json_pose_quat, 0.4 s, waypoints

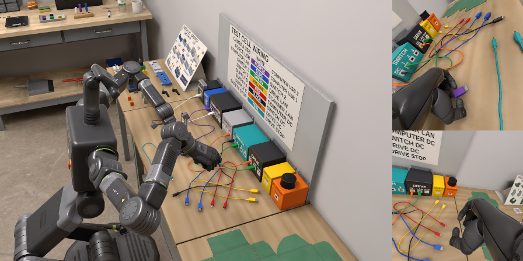R 418 -318 241, 13 22 -97, 87 -50 0, 8, tips 18 30 107, 18 64 108, 7 43 74, -10 41 66, -22 39 60. L 422 58 -4, -8 -6 -100, -56 83 0, 14, tips 17 -27 106, 17 -67 108, 6 -44 74, -10 -40 66, -22 -39 60. Base. Camera 17 -1301 1183, 28 76 -59, 94 -34 0
{"right": {"position": [0.418, -0.318, 0.241], "rotation": [0.064, -0.859, -0.496, -0.112], "gripper": 0.008, "thumb": [0.018, 0.030, 0.107], "index": [0.018, 0.064, 0.108], "middle": [0.007, 0.043, 0.074], "ring": [-0.010, 0.041, 0.066], "little": [-0.022, 0.039, 0.060]}, "left": {"position": [0.422, 0.058, -0.004], "rotation": [0.046, 0.295, -0.954, 0.016], "gripper": 0.014, "thumb": [0.017, -0.027, 0.106], "index": [0.017, -0.067, 0.108], "middle": [0.006, -0.044, 0.074], "ring": [-0.010, -0.040, 0.066], "little": [-0.022, -0.039, 0.060]}, "base": [0.000, 0.000, 0.000]}

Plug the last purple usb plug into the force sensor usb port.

{"right": {"position": [0.419, -0.318, 0.241], "rotation": [0.064, -0.860, -0.494, -0.113], "middle": [0.007, 0.043, 0.075], "ring": [-0.010, 0.040, 0.065], "little": [-0.021, 0.039, 0.059]}, "left": {"position": [0.422, 0.058, -0.006], "rotation": [0.047, 0.294, -0.954, 0.016], "gripper": 0.006, "thumb": [0.017, -0.032, 0.106], "index": [0.017, -0.062, 0.108], "middle": [0.007, -0.044, 0.073], "ring": [-0.010, -0.041, 0.066], "little": [-0.021, -0.039, 0.059]}, "base": [0.000, 0.001, 0.000]}
